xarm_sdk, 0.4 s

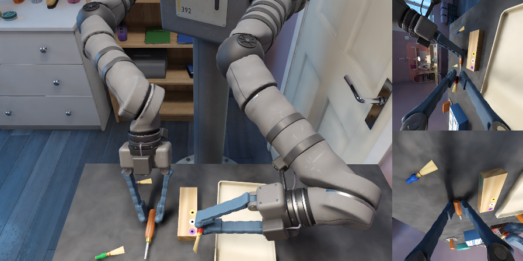R 681 182 21, 39 24 -89, -42 90 6, 16. L 677 308 86, 33 -83 -45, -12 44 -89, 7. Camera 935 428 609, -63 -34 -70, -47 88 0
right.set_servo_cartesian([681.2, 181.9, 20.7, 176.2, 26.7, -156.5])
right.set_gripper_position(109)
left.set_servo_cartesian([676.5, 307.5, 86.4, -117.1, 2.8, -159.9])
left.set_gripper_position(47)

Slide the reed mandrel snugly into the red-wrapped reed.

right.set_servo_cartesian([674.7, 186.3, 41.4, 174.1, 27.3, -158.2])
right.set_gripper_position(1)
left.set_servo_cartesian([676.7, 307.4, 86.4, -117.1, 2.7, -159.9])
left.set_gripper_position(40)
